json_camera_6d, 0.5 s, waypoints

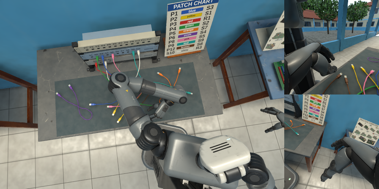R 701 148 959, -30 21 93, 3 -97 23, 96, tips 17 -13 122, 29 106 123, 6 107 125, -18 107 121. L 40 112 1041, -68 22 70, 21 -85 47, 20, tips 17 -28 124, 25 -65 124, 6 -65 124, -13 -40 66. Base. Camera 1196, 0 -21 -98
{"right": {"position": [0.701, 0.148, 0.959], "rotation": [-0.954, -0.100, -0.284, 0.033, -0.972, 0.232], "gripper": 0.096, "thumb": [0.017, -0.013, 0.122], "index": [0.029, 0.106, 0.123], "middle": [0.006, 0.107, 0.125], "ring": [-0.018, 0.107, 0.121]}, "left": {"position": [0.040, 0.112, 1.041], "rotation": [-0.703, -0.470, -0.533, 0.214, -0.855, 0.473], "gripper": 0.020, "thumb": [0.017, -0.028, 0.124], "index": [0.025, -0.065, 0.124], "middle": [0.006, -0.065, 0.124], "ring": [-0.013, -0.040, 0.066]}, "base": [0.000, 0.000, 0.000]}

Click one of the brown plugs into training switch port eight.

{"right": {"position": [0.701, 0.149, 0.960], "rotation": [-0.954, -0.100, -0.282, 0.035, -0.973, 0.228], "gripper": 0.096, "thumb": [0.017, -0.013, 0.122], "index": [0.029, 0.106, 0.124], "middle": [0.006, 0.107, 0.125], "ring": [-0.018, 0.107, 0.121]}, "left": {"position": [0.040, 0.113, 1.040], "rotation": [-0.703, -0.470, -0.533, 0.214, -0.855, 0.472], "gripper": 0.020, "thumb": [0.017, -0.027, 0.124], "index": [0.025, -0.065, 0.124], "middle": [0.006, -0.065, 0.125], "ring": [-0.013, -0.040, 0.067]}, "base": [0.000, 0.000, 0.106]}
